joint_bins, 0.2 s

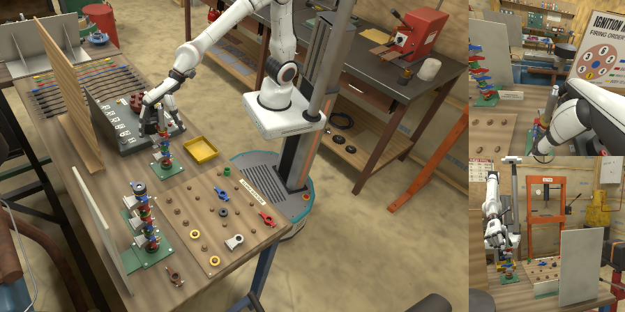R joints -9 7 118 38 20 -22, 636 188 199, 3 42 -91, 100 -6 0, 92, tips 21 -12 176, 22 142 177, 9 62 106, -14 57 93, -30 55 84. Torso joints 502. Base. Camera 755 1105 983, -30 -64 -71, -93 35 8

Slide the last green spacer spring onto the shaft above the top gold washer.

130 123 128 112 130 145 140 128 130 128 128 123 128 128 128 128 128 128 128 128 128 128 128 128 128 128
